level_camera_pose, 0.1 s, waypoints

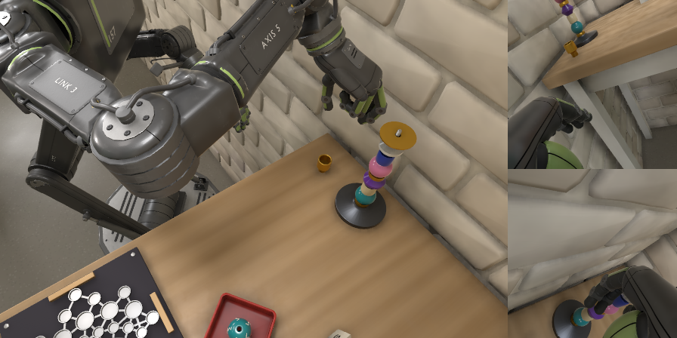R 166 450 436, 1 100 -2, 92 -1 -39, 46, tips 15 16 124, 23 76 125, 6 77 125, -10 40 66, -21 39 59. L -79 691 619, 13 95 -30, -82 27 50, 96, tips 15 12 123, 21 -106 124, 4 -106 125, -13 -107 122, -28 -104 102. Base. Camera 1553, 1 83 56, 100 -1 0
R541613359501600498592499461046t500500500i500500500m500500500r500500500l500500500 L480673405513595470418527550096t500500500i500500500m500500500r500500500l500500500 B500500500

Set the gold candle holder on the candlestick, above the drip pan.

R537633359500600499591499459046t500501500i500501500r499500501 L480673404513595471418526551096
